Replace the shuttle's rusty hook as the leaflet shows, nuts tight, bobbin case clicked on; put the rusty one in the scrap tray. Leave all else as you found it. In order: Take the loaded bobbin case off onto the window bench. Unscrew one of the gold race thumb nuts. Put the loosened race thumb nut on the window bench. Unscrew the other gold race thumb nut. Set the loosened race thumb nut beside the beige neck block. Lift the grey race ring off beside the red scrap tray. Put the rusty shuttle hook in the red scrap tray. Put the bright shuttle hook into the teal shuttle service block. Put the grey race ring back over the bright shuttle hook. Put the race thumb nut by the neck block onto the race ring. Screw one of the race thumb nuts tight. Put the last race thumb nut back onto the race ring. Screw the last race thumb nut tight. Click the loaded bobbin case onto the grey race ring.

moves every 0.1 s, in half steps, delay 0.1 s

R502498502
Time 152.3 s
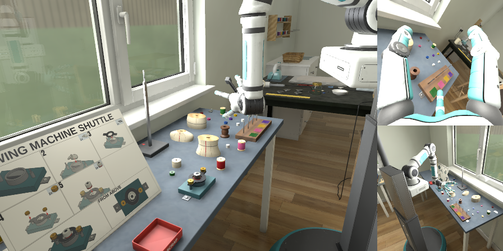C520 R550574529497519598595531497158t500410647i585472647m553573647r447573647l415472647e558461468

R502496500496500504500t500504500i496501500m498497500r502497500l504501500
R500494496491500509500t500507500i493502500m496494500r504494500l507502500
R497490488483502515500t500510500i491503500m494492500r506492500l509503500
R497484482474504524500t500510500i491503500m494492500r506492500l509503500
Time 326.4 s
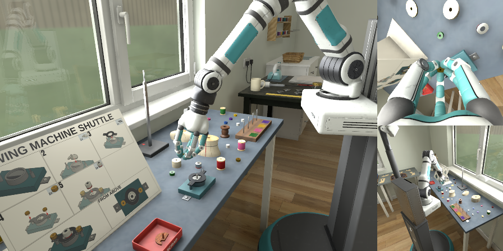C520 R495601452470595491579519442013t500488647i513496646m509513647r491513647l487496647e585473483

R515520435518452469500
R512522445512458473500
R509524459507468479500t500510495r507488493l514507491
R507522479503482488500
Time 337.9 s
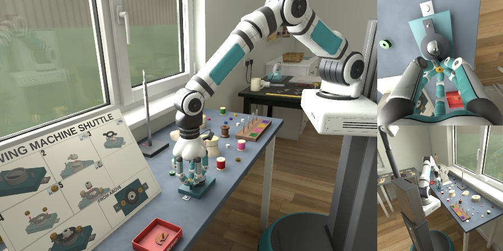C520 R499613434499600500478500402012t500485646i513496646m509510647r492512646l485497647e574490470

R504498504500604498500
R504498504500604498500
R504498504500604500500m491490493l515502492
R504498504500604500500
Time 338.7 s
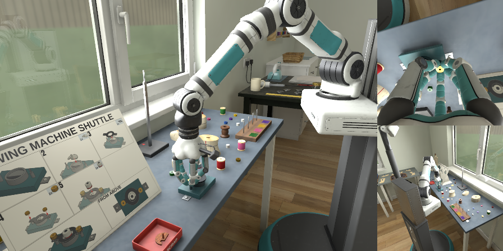C520 R499613435500600500403500524012t500485646i514496646m509510647r493512646l486497647e574490470

R506498502500604500500
R506498502500604500500i490503495m489490492l514501492
R504498502500604500500
R504498502498604498500
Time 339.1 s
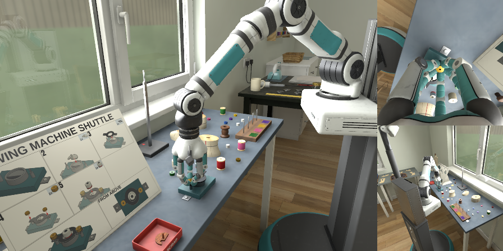C520 R499613435500600501458499591012t500485646i514496646m509510647r493511646l486496647e574490470

R504498502498604500500
R504498502500604500500
R504498500500604500500
R504498500500604500500
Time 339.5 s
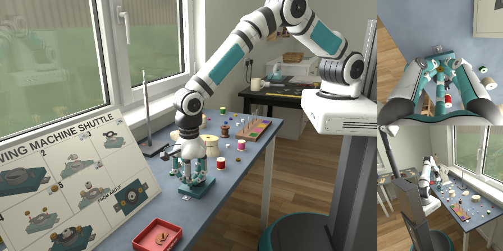C520 R499613435500600500526500597012t500485647i514496646m509510647r493511646l486496647e574490470

R504498500500602500500
R504498500500572500500t501509495i491504495m485493492r507490493l515503492
R504498502500530500500t501509495m482496492l515502492
Rt501508496i492503496m485497494r506491494l513502493
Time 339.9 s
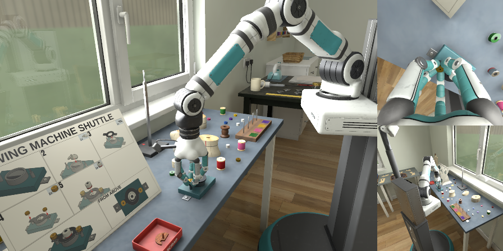C520 R499613435500600500577500564012t500485647i514496646m511507646r493511646l486496647e574490470

Rt501509495i491503495m485495493r507490493l515502492
R504496500498500500500t501508496i492502496m491493494r507491494l514502493
Rt501504498i496501498m495497497r504496497l506501497
Rt500499500i500499500m500499500r501500500l500501500
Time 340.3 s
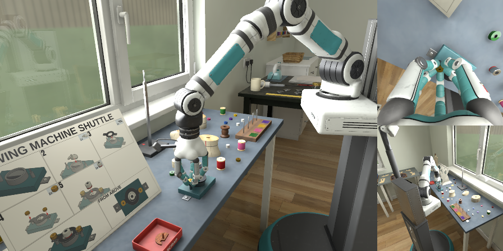C520 R499613435500600500578500563012t500485647i514497646m509509647r492511646l486496647e574490470

R502498500500496500500m500501500r500501500l499500500
R502498500500494500500i501500500m500501500
R502498502500464500500t500499499r499501499l499500499
R502498502500424500500t500498499i502500499m500502499r499502499l498499499
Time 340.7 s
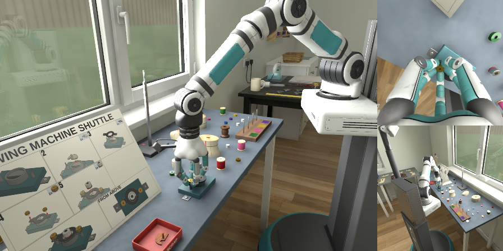C520 R499613435500600500569500572015t500483647i516496647m511510647r492512647l485496647e574490470

R502498502500402500500t500495500i504498499m502504499r497504500l496499500
R502498500500396500500m503504499
R502498500500396500500t500498500i502499500r498502500
R502498502500396500500i501499500m502503500r499501500l499499500
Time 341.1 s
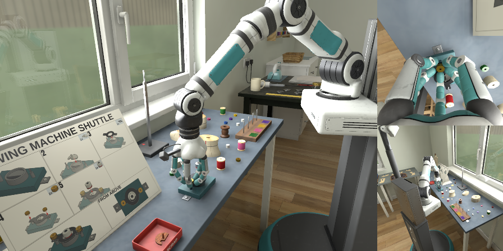C520 R499613435500600500510500600023t500479647i519495646m512514646r489516646l481495647e574490470

R502496502500396500500t500501500m500502501
R502496502500396500500
R502498502500396500500
R502498502498396500500i500499501
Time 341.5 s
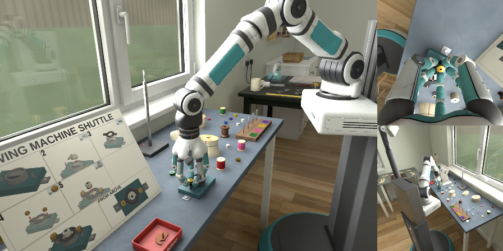C520 R499613435500600500436500577025t500479647i520494646m513516647r489516646l481494647e574490470

R502498502498396500500
R502498502500396500500
R502498500500396500500m499501500
R502498500500396500500
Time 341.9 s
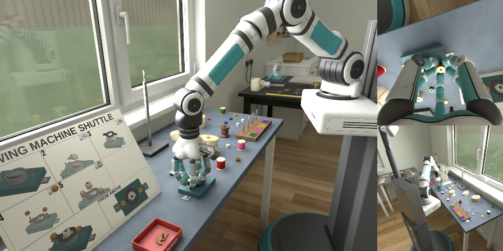C520 R499613435500600500400500508025t500480647i520493647m513516647r489516646l481494647e574490470

R502498502500396502500
R502498502500396502500
R502498502500396500500
R502498502500396500500
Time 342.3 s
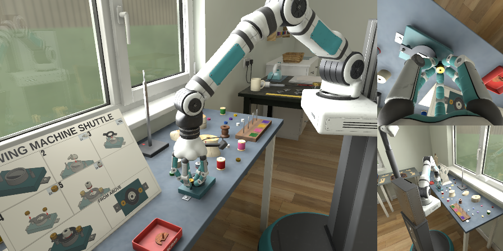C520 R499613435500600500425500434025t500480647i520493647m512517647r489516646l481494647e574490470

R502498502500396500500
R502498502500396500500
R502498500500396500500
R502498502500396500500
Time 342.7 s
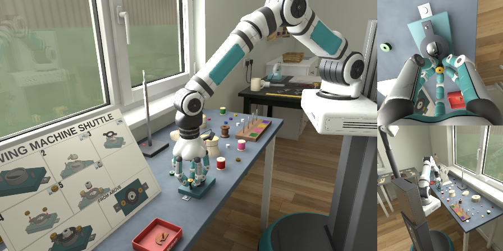C520 R499613435500600500494500400024t500480647i520494647m512517647r489516646l481494647e574490470

R502498502500396502500
R502498502500396502500
R502498502500396500500i500499500
R502498502500396500500
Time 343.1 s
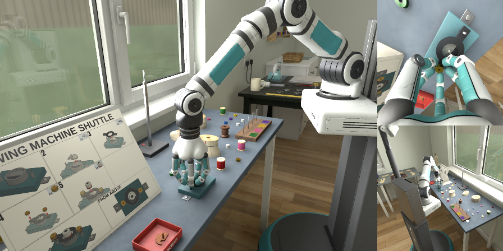C520 R499613435500600500567500426025t500480647i519494647m512517647r489516646l481494647e574490470

R502498502500396500500
R502496500500416500500
R502498502500458500500m501499500
R502498502
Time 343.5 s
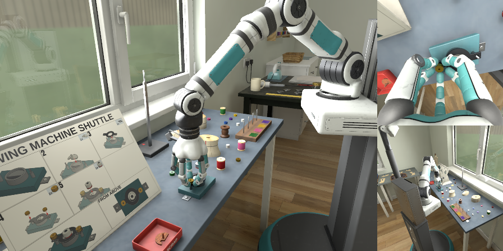C520 R499613435500600500599500484024t500480647i519493647m511517647r489516646l481494647e574490470

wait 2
Rt500503500i497501500m498497500r501498500l503501500
Rt500505500i495502500m497496500r502496500l505501500
Rt500505500m497496500
Rt500505500i495502500m497495500r503496500l505502500
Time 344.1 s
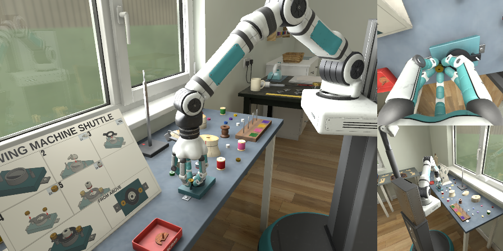C520 R499613435500600500599500485019t500483647i516494647m510514647r490514647l483495647e574490470

R502498502498502500500t500500499i495502500m497495500r503496500l500500499
R502498502498512500500t500499499i497501499m497495499r503496500l500500499
R502498502500546500500t500504499i497501498m498497498r502498499l505501498
R502500500500584500500t500508497i493503495m495495495r504495495l511503495
